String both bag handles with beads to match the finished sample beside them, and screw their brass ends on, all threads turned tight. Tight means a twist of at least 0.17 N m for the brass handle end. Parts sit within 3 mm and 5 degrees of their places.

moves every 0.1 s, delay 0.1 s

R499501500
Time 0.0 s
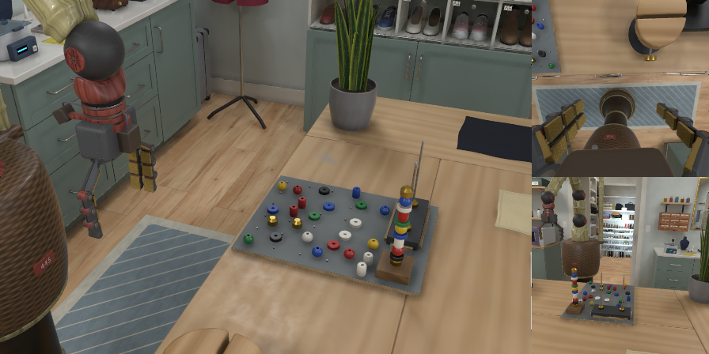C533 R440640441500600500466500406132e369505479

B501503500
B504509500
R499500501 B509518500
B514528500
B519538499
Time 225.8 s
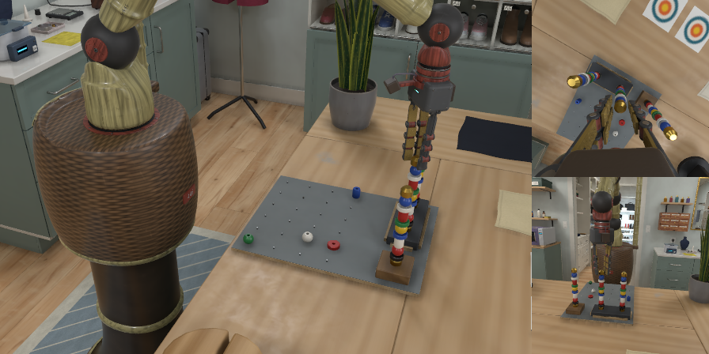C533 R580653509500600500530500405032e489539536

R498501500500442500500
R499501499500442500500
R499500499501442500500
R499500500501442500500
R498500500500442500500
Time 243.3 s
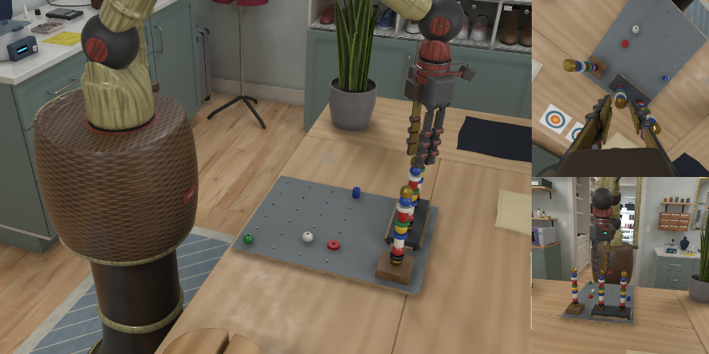C533 R580649509500600500466500594035e488537536

R491467503500491500540
R483477506501484500540
R473488509501474501540
R466494511500466500540
R461498514500460500540
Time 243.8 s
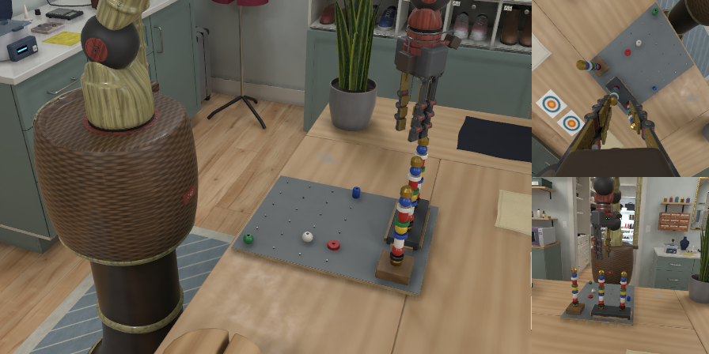C533 R572636512500600500441500581040e480528539

R458497515500457500536
R458497515500456501500
R459497514500458501500
R465498511501464501500
R472499509501471501500
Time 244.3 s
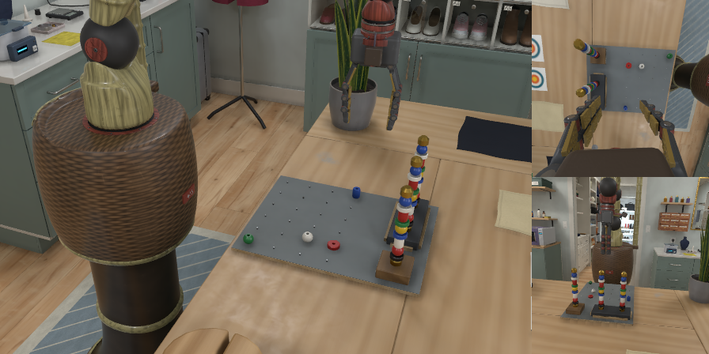C533 R552634520501600499402501519080e464517545

R480500506501480501500
R487500504500488501500
R494500501500494501500
hold
R499500500
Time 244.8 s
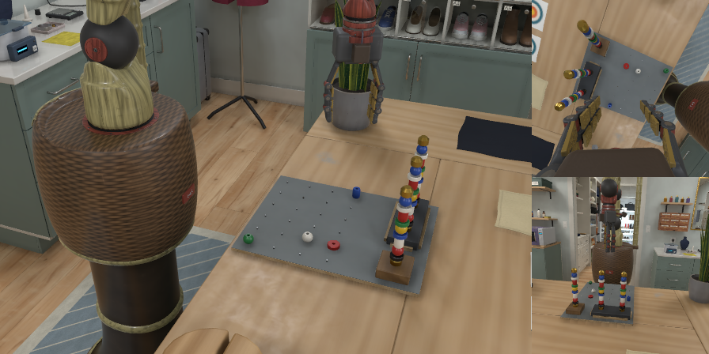C533 R545634522500600500400500492079e457514547

hold
R498500500
hold
hold
hold
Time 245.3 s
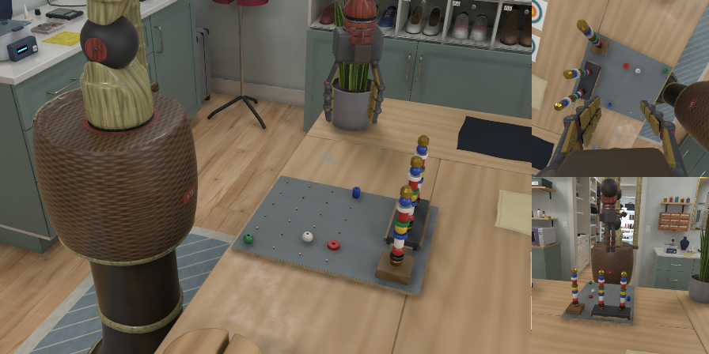C533 R545634522500600500400500492079e458514547

hold
hold
hold
hold
hold
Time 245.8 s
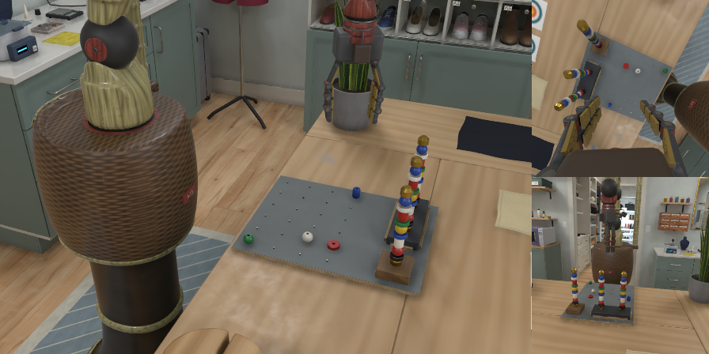C533 R545634522500600500400500492080e458514547

done
